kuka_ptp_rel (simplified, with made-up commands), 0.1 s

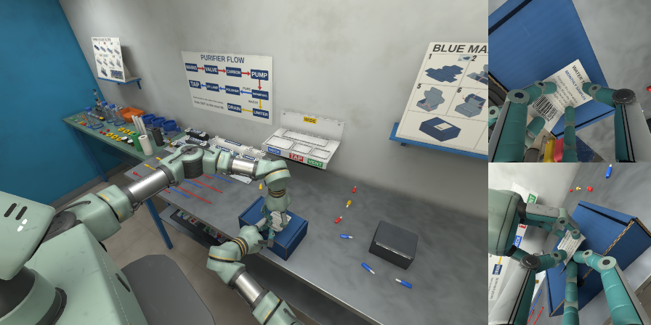R joints 47 6 -83 107 16 -113 -65, 540 70 106, 93 9 -34, -34 -3 -94, 11, tips 0 -13 147, 10 10 146, -10 10 146. L joints 88 15 -98 71 -122 94 35, 602 75 98, 8 0 -100, 99 11 8, 46, tips 0 31 146, 27 -16 147, -26 -15 147. Torso joints 391. Base. Camera 168 -281 784, 51 62 -59, 74 -67 -8

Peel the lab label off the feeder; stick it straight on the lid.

R: PTP_REL {A1 0.03, A2 -0.01, A3 -0.01, A4 -0.06, A5 0.01, A6 0.05, A7 0.00}
R: GRIP(27.0)
R: SET_index({index_x 2.2, index_y 0.6, index_z -0.8})
R: SET_middle({middle_x -1.4, middle_y -0.2, middle_z -0.4})
L: PTP_REL {A1 -0.02, A2 -0.02, A3 0.00, A4 -0.09, A5 0.02, A6 -0.01, A7 -0.07}
L: GRIP(47.1)
L: SET_middle({middle_x -1.1, middle_y -0.1, middle_z -0.6})
